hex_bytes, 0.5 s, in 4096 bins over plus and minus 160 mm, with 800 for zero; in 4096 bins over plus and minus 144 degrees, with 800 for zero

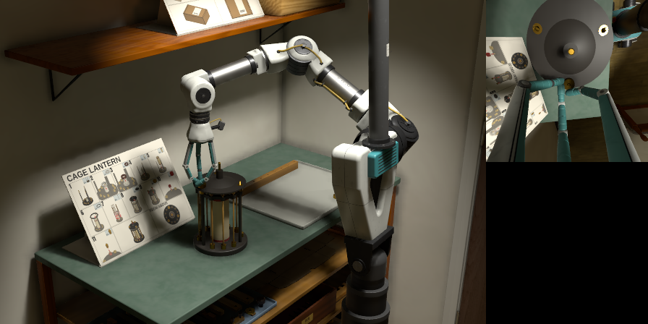R -129 875 1929, 0 100 0, 19 0 -98, 16, tips 0 -12 199, -14 11 191, -7 -11 194. Base. Camera 1108, 0 38 92, 100 0 0

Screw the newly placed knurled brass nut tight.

7FE8087FF800800800C6B80066E86E9F38F989867E92088E800800800
